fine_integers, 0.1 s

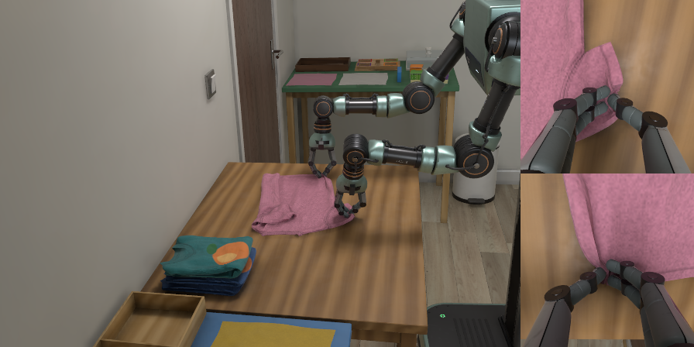R 581 -160 19, 5 14 -99, 100 3 5, 1, tips 0 -11 146, 12 7 147, -12 7 146. L 489 137 20, 9 -27 -96, -100 -4 -8, 0, tips 0 9 146, 12 -5 148, -12 -6 147. Base. Camera 488 1775 861, 15 -91 -39, -99 -13 -7
58134,-16000,1870,-21377,-22064,-2009,52,0,-1062,14594,1152,667,14711,-1151,731,14600,48866,13739,1997,21440,-20750,3869,0,0,908,14649,1152,-452,14790,-1151,-612,14652,0,0,0

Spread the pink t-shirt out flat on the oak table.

58340,-15924,1669,-21358,-22037,-1979,55,0,-722,14546,1151,71,14665,-1151,337,14653,48990,13774,1596,21440,-20710,3755,34,0,495,14572,1151,-125,14696,-1152,-112,14649,-16,-1,-2
